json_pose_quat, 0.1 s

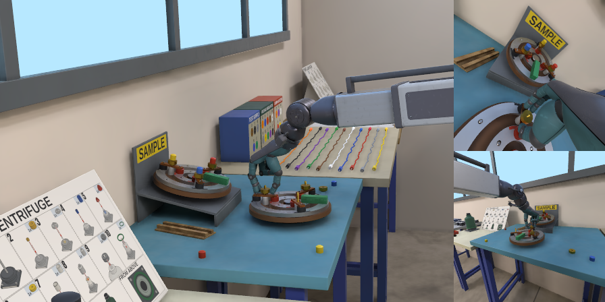R 729 -186 923, -1 0 -100, 94 -33 -1, 30, tips 15 25 122, 24 70 123, 7 70 123, -8 31 78, -18 32 70. Base. Camera 369 1379 1369, 28 -94 -21, -96 -27 -4
{"arm": {"position": [0.729, -0.186, 0.923], "rotation": [0.002, -0.816, -0.578, 0.006], "gripper": 0.030, "thumb": [0.015, 0.025, 0.122], "index": [0.024, 0.070, 0.123], "middle": [0.007, 0.070, 0.123], "ring": [-0.008, 0.031, 0.078], "little": [-0.018, 0.032, 0.070]}, "base": [0.000, 0.000, 0.000]}

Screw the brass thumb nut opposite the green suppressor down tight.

{"arm": {"position": [0.729, -0.187, 0.923], "rotation": [0.001, -0.665, -0.747, 0.000], "thumb": [0.015, 0.025, 0.121]}}
